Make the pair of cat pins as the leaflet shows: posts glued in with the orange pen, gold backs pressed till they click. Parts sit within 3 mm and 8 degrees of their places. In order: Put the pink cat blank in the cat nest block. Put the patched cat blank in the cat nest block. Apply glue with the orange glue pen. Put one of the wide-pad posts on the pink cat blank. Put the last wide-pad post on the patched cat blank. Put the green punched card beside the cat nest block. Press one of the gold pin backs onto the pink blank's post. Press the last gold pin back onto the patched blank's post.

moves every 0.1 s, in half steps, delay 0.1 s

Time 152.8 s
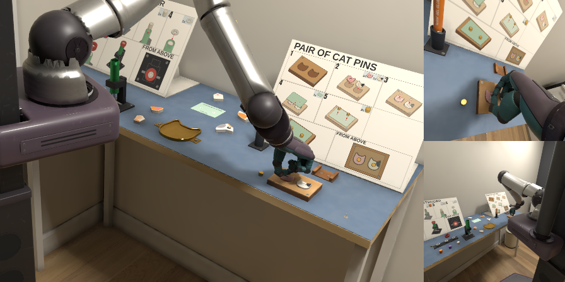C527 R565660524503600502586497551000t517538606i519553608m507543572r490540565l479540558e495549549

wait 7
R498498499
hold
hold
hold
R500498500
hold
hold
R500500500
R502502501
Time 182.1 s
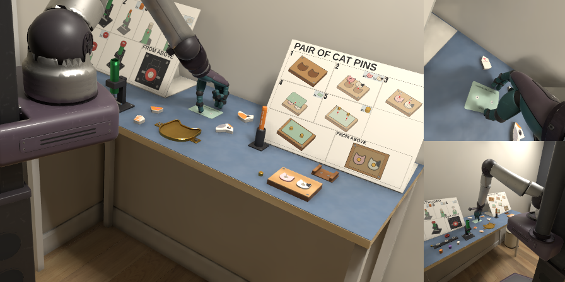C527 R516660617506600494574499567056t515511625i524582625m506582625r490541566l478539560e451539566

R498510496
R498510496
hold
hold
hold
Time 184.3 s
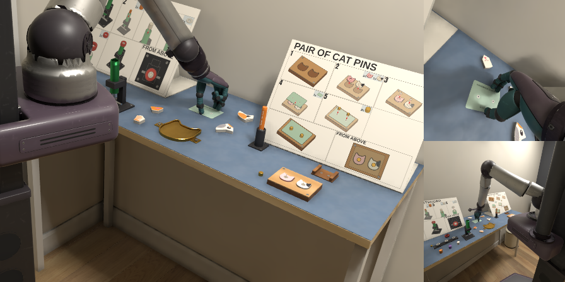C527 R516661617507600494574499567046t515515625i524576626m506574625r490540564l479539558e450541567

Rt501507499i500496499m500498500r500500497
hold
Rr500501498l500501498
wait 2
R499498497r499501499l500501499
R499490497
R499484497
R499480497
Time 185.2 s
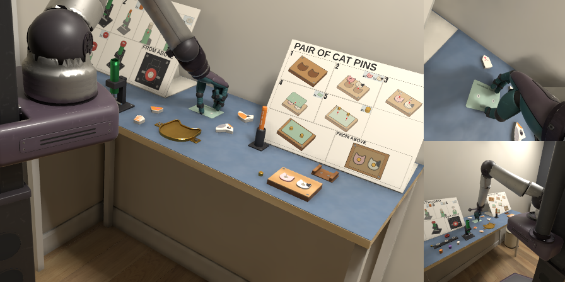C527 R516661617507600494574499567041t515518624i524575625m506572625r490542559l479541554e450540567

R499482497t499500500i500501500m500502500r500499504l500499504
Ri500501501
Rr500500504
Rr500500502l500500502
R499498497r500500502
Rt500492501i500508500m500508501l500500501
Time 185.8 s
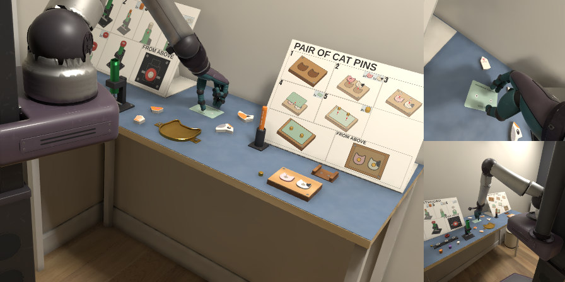C527 R516658617507600494574499567039t515520624i524574626m506574625r490541564l478540558e450538566

R498500499501494503500l501500501
R498500499502490504500m500506500r500499501
R499502502504488505500
R499502502504486505500
R496502502503486507500
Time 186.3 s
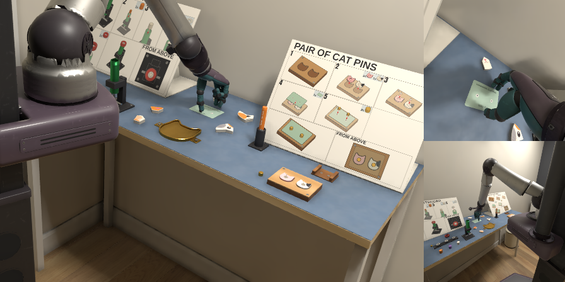C527 R516659617506600495571499571055t515512625i524582626m506581625r490540566l479540559e453537565

R499500502503486507500
R499500502503484507500
R497502501503484507500
R497502501503484507500
R497502501503486507500
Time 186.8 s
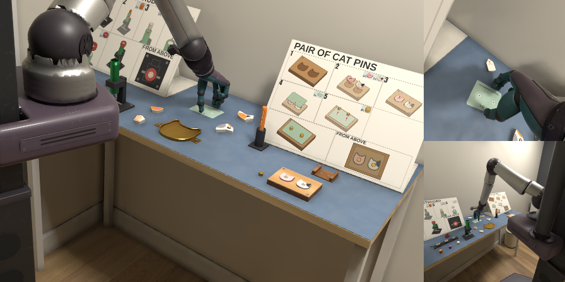C527 R515660618502600497563501578055t515512625i524582626m506581625r490540566l479540559e461535562

R499500502504486505500
R499500502504488505500
hold
R498498499
hold
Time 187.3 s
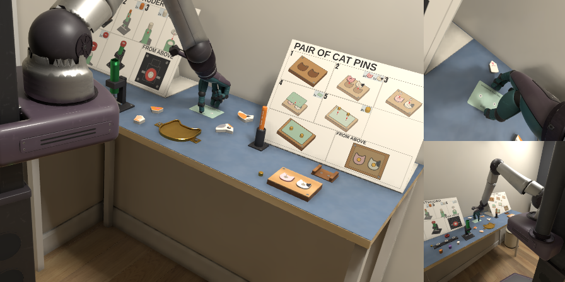C527 R515660619499600499556501583055t515512625i524582626m506581625r490540566l479540559e470534558

hold
hold
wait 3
R499502497503500499500
R498506496
R498512496503502499500
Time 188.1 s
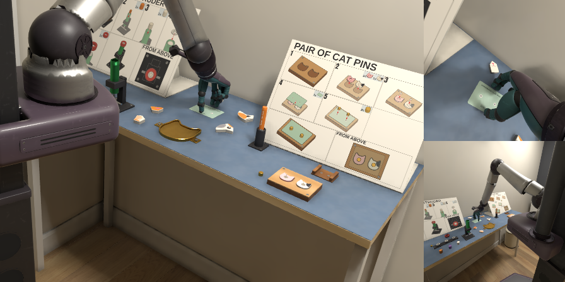C527 R515660619499600500556501583055t515512625i524582626m506581625r490540566l479540559e470534558

R497512498
R499510497
Rt500500499
Rt501500499m500501500
hold
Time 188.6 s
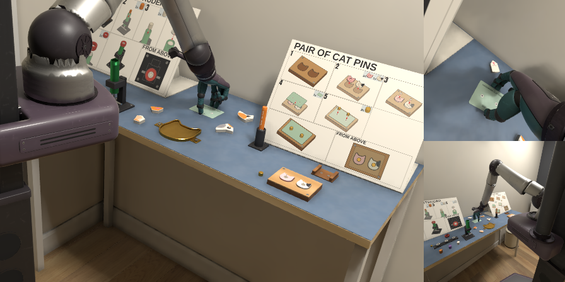C527 R514661619499600501557500582056t514511624i524582626m506581625r490540566l479540559e468536559

Rt501501500
Rm500502501
Rt501506501i500495500m500496501
hold
Ri500495500m500495500
Rt500505500i500496500m500495500
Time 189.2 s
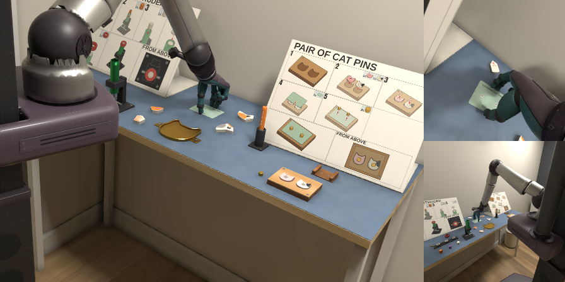C527 R515661619499600501557499582052t515512625i524578626m506580625r490540566l479540559e468536560

Rm500495500
Rm500500499
Rt500503500i500498500m500498500
Rt500508499i499496499m500497499r500501498l500500498
Rr500500497
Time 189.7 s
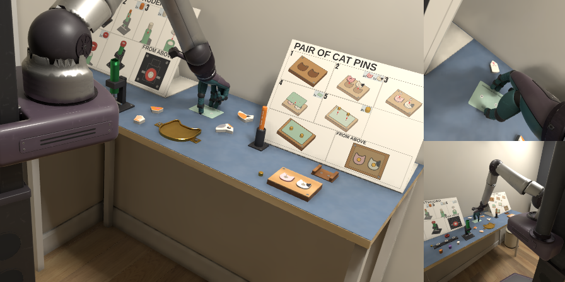C527 R515661619499600501557500582049t515513625i524575626m506577625r490540565l479540559e469536559

Rm500496499r500500497l501500497
Rt501508499r500500497
Rr500500497l501500498
Rr500500497l500500498
hold
Rr500501498l500501498
R499504494
R499498494
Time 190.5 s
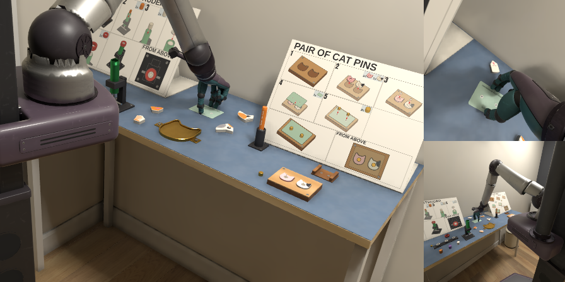C527 R515661619499600501557500582049t515512624i524575625m506577625r490541559l479541553e468536560

R499488494r500501498l500501499
R499480494
R499474497
hold
R501488498
hold
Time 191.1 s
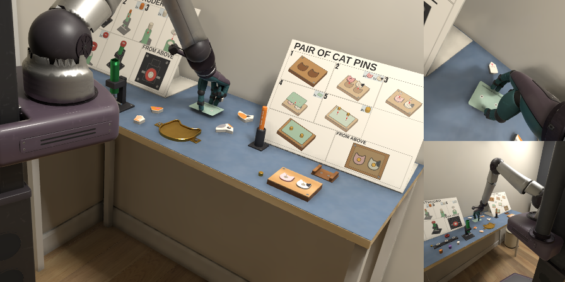C527 R514659619499600501557500582049t515512624i523575625m506577625r490541557l478542552e469533558

hold
hold
hold
R495480492
R488462481
R473458448
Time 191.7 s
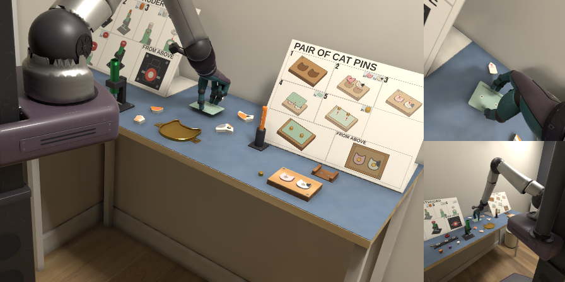C527 R514658619499600501557500582049t515512624i523575625m506577625r490541557l478542552e469533557

R464464414502498497500
R483472383508500491500
R511472368513500482500e415486516
R543470359518500476500e439502519
R559468360520500472500e469512516
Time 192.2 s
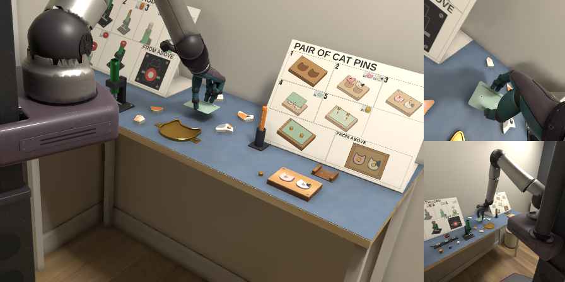C527 R511651604503600504556495582049t515512624i523575625m506577625r490541557l478542552e457525556

R566468360520500472500e502518513
R569470359519500474500e530524509
R571474358515500476500
R575480360513500480500
R581484366
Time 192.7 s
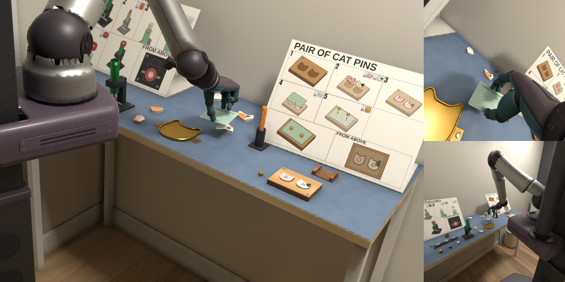C527 R524645577521597516554475581049t515512624i523575625m506577625r490542557l478542552e457528558

R587490371e605526475
R592494374499500502500e605524467
R599500378495500508500e604524461
R605506384488500516500e602524453
R609510389484502523500e595524449
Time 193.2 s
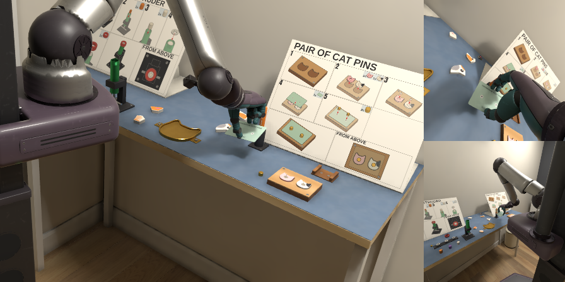C527 R541643552525595518552471580049t515512624i523575625m506577625r490542557l478542552e476533554

R612514391479502527500e591530448
R613516394478502528500e587540451
R610522399478500528500e585552454
R600530411479500527500
R571538436484500518500
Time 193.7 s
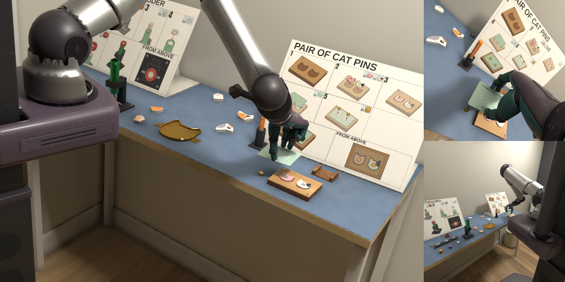C527 R562646531508600506556491582049t515512624i523575625m506577625r490542557l478542552e495539544

R541540460491500511500
R516530482
R504518493
R501506498
hold
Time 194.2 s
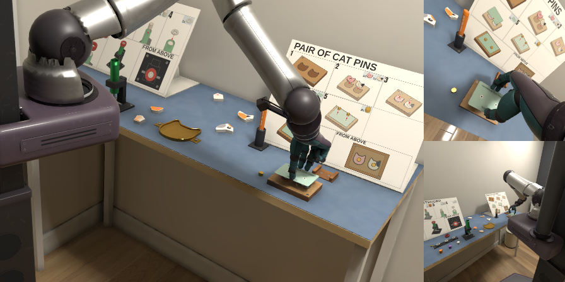C527 R571653522499600499556501583049t515512624i523575625m506577625r490542557l478542552e503548539

hold
hold
hold
hold
R497500501
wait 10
R498500499502498501500
R498504499
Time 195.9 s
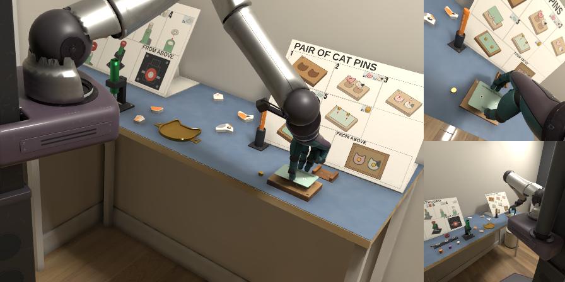C527 R571654523499600499556501583049t515512624i523575625m506577625r490542557l478542552e503548539

R498508499
R498512499
R498514499
R498514499
R498510499
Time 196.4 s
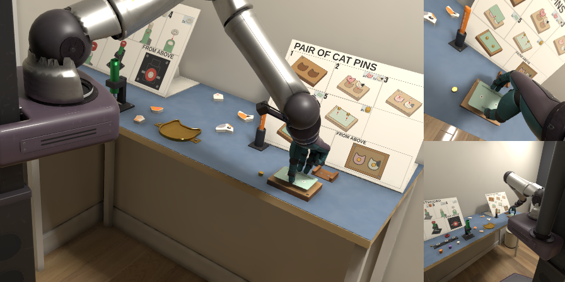C527 R571656523498600500556501583049t515512624i523575625m506577625r490542557l478542552e504549539

hold
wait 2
Rr499501500
Rt501506500i500499500m500499500r500500501l501499501
Rt501501500i500505500m500503500r500500504l501497503
Rt500498500i500508500m500506500r500498508l501497505
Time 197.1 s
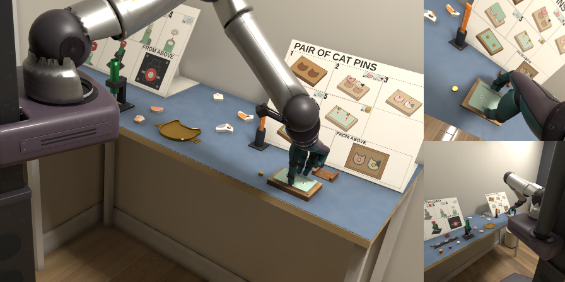C527 R571657523499600500556501583049t515512624i523575625m506577625r490542558l479541552e505550538

Rt500497500i500508500l500499506
Rl500501503
Ri500501500r500500502l500500502
Rl500500501
hold
R499488497
R499476497
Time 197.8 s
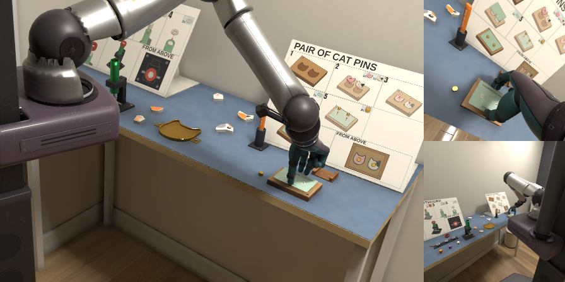C527 R571657523499600500556501583058t515510624i523583625m507583625r490540566l479539559e505550538

R498470499
R498470499
R498480499
hold
hold
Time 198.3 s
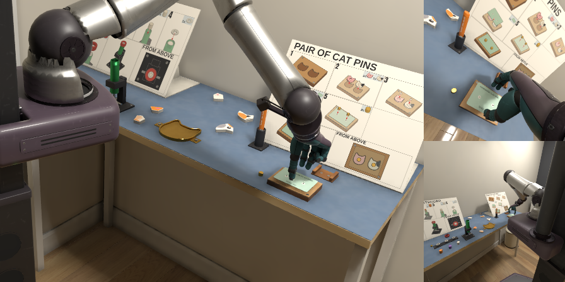C527 R571652523499600500556501583058t515510624i523583625m507583625r490540566l479539560e503547538

hold
R498498499
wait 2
Rt500498501i499504501m499495499
Rt500491501i497511501m498479490
Rt500483500i494518500m499467472
Rt501481498i494517498m501468458
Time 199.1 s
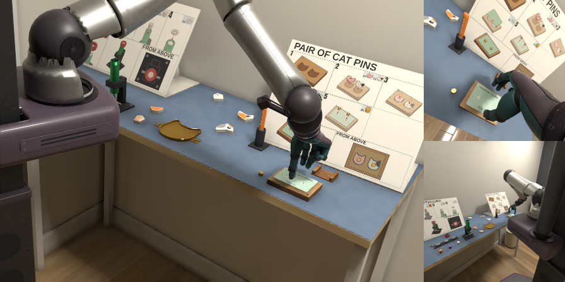C527 R571652523499600500556501583060t515507625i522588626m505575622r490540566l479539560e503547538

Ri495510497m502484464
Rt500494498m501494479
Rm500499491
Rm500499496
hold
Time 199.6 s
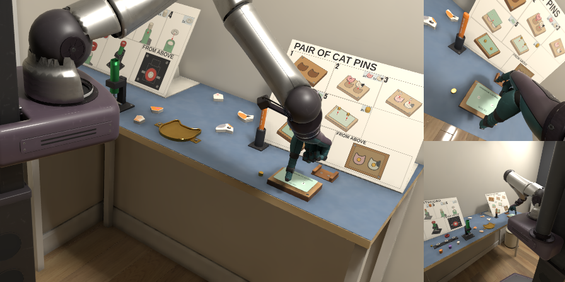C527 R571652523499600500556501583071t515489623i516605624m506544576r490540566l479539560e503547538

hold
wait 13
R481490507503502499500t500508502i499493502
R462480519t500516501i499482497
R433462536504504498500t500516498
R410450550504504498500t500512494i500487490e424434540
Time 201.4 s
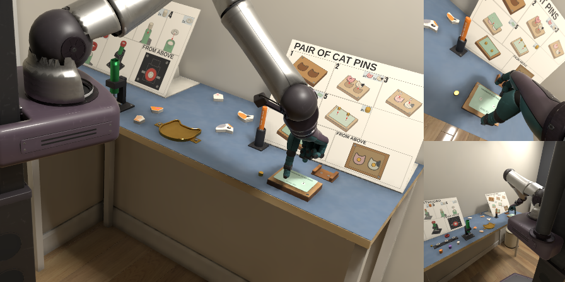C527 R568650524499600501556500583053t515499624i514591624m506544574r490540566l479539560e502545539

R392440560507506497500t501510487i502488485e404422541
R382436565507506497500t501510485i502489488e390416537
R379434566507506497500t501512488i501490493e382412528
R376434567506506499500t500505494i500498498e375410516
R376434567506506499500t500503498i500497500e369410503
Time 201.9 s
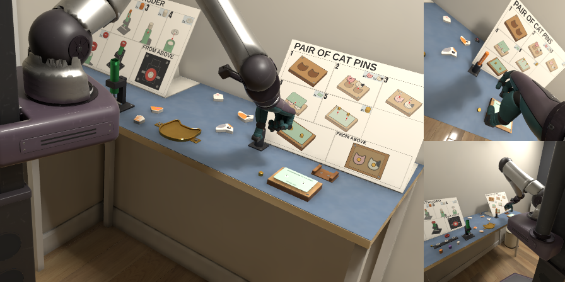C527 R548638537502600505560495580026t516518607i516573608m506544574r490540566l479539560e484530546

R376434567506506499500i500499500e361410489
R376434567506506499500t500503499i500496499m500500498r500500498l500500499e357412473
R375436568506506499500t500501500i500499500m500499500r500500499l501500500e354414454
R377438570506506499500t500502500i500497499m500500499r500500499l500500499e356418436
R376442571506506499500t501502500i500501500m500500501r500500501l500500501e362424419
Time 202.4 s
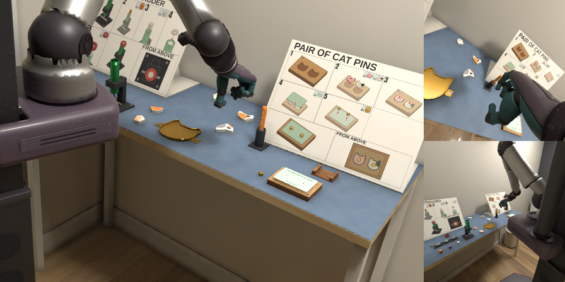C527 R524625551504600508563491577022t516520606i517571607m506543574r490540565l479539559e456512544

R375448573506506499500t500502500i500499500r500501500l501500500e372432407
R374454575506508499500i500502500r500500501l500500501e384444402
R373464576504508500500e393458408
R372470578504508500500i500501500e399474421
R371478580502506501500e398492441
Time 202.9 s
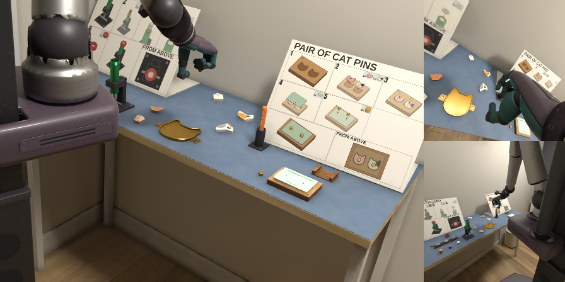C527 R499616566506599512567488574020t516522606i517571607m506544574r490540566l478539560e431499528

R368486583502506501500e394506458
R369494586500506500500e393522476
R372500588500508500500
R374508589
R376516590499506502500
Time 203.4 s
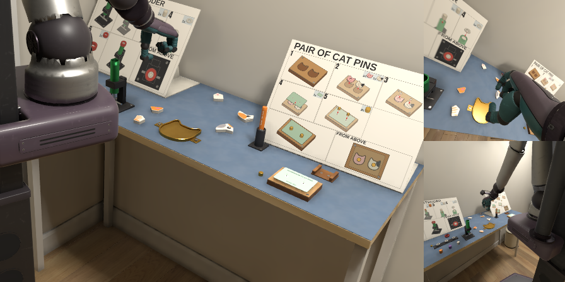C527 R474614584506599512570487570020t516522606i517571607m506544574r490540566l478539560e410500519

R378526591499506502500
R379532592499508502500
R382540592498508503500
R385546591496506502500
R389554591495506504500
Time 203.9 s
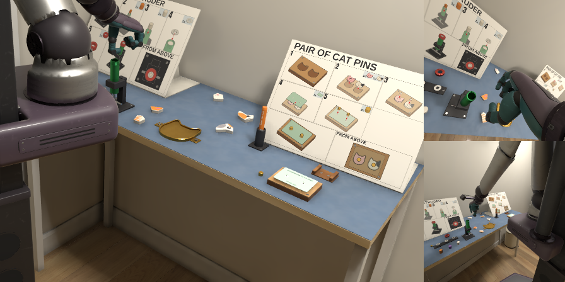C527 R451620602506599510574489567020t516522606i517571607m506544574r490540566l478539560e394510523

R392558591496506502500e462564554
R392562591495506504500e467568557
R393562589495506504500e471572558
R395562590495506504500e475578560
R395562590496506502500e478584559
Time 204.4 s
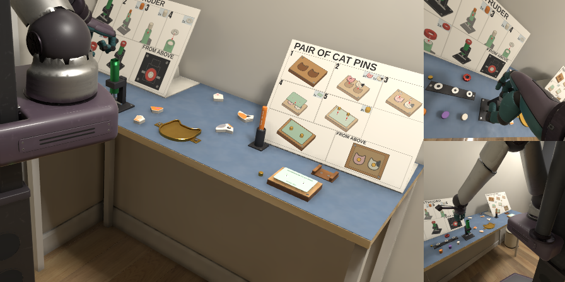C527 R429631620505600506577492564020t516522606i517571607m506544574r490540566l478539560e386522533

R395562590496506502500e483590562
R394564592495508504500e487596563
R395562593495508504500
R405560596495506504500
R445548604496504502500
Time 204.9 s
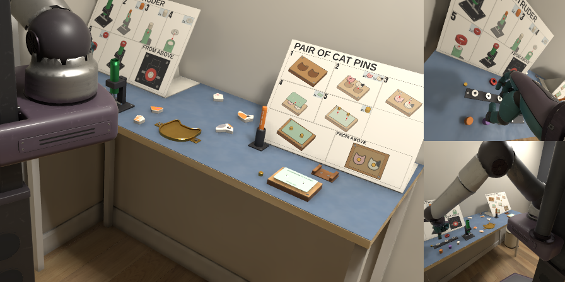C527 R409644639503600503580496560020t516522606i517571607m506544574r490540566l478539560e383540545

R487538608
R515542587499502502500
R521554558
R514560527
R505556510
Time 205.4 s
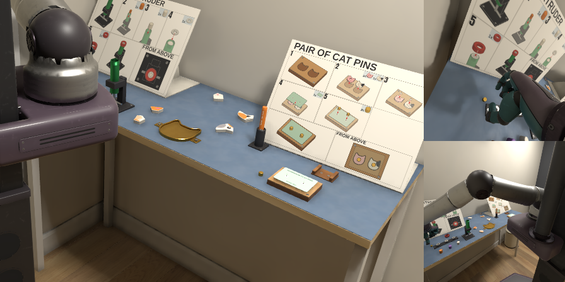C527 R406654656503600500581498558020t516522606i517571607m506544574r490540566l478539560e389559559

R502538501
hold
hold
hold
hold
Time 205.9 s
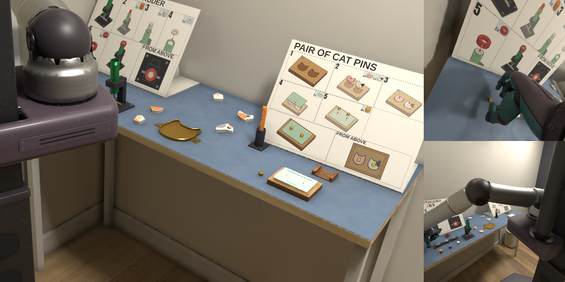C527 R406660657502600501581498558020t516522606i517571607m506544574r490540566l478539560e390565561

hold
hold
hold
R502496497
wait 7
R500510496
R500522493503500499500
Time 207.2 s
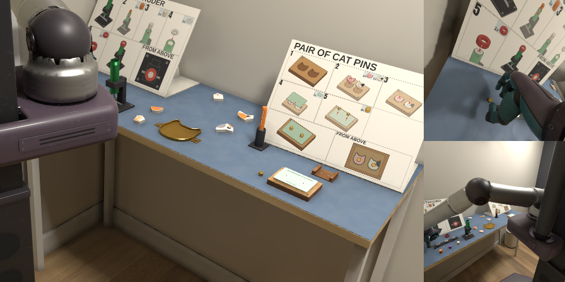C527 R406660657502600501581498558020t516522606i517571607m506544574r490540566l478539560e390565561

R500530493
R499528494
hold
hold
R501502498
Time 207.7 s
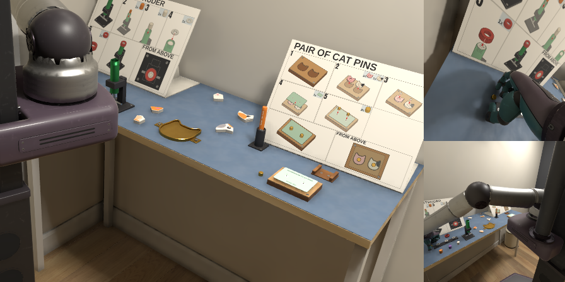C527 R406665656503600502581497558020t516522606i517571607m506544574r490540566l478539560e390568561

Rt501505500i500496500
hold
Ri501496500
Ri500496500
Rt500501500i500496500
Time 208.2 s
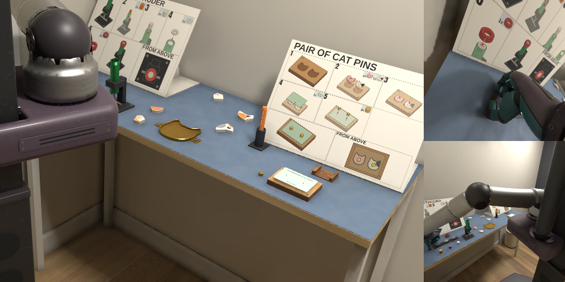C527 R406665656502600502581497558014t517527606i517567607m506544574r490540566l478539560e390568561

Rt500502500i500496500
Rt500503500i500496500
Rt500503500i500495500
Rt500503500
Rt500503500i500495500
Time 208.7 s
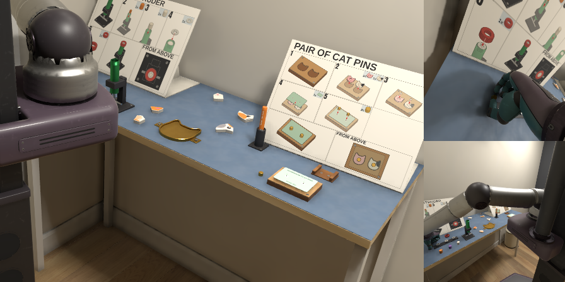C527 R406665656502600502581497558007t517531606i518561608m506544574r490540566l478539560e390568561

Rt501503500i501495500
Rt501503500i501495500
Rt500498500i500495500
Rt500501499i500498499
Rt500507496i501494496m500500498r500500498l501500498
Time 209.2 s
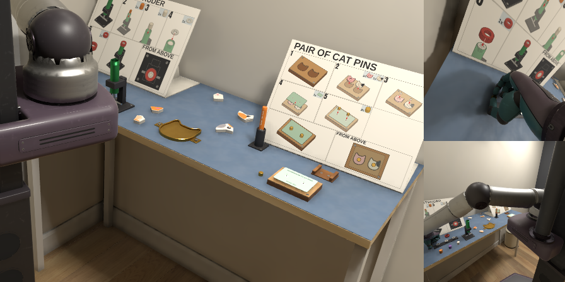C527 R406665656502600502581497558003t518532607i519556608m506544574r490540566l478539560e390568561

Rt501513493i502491493m500500497r500500497
Rt502513493i503488492m500500497l501501497
Rt501508496i502491495m500500497r500500497
Rt500505497i501494496m500500497r500500497l501500497
Rm500500497r500500497l500500498
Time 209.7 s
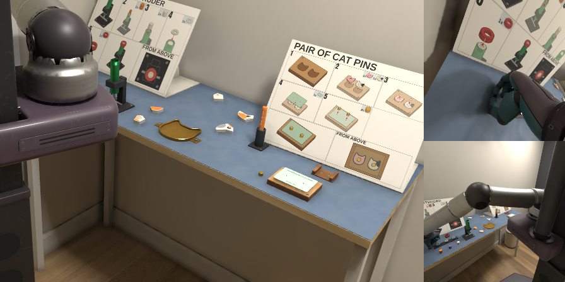C527 R406665656502600502581497558001t518534606i519556608m506544570r490540563l479540557e390568561

Rm500500497r500500497l500500498
Rm500500497r500500497l500500498
hold
R502494497m500500497r500501498l500501498
R502478497
R507456493
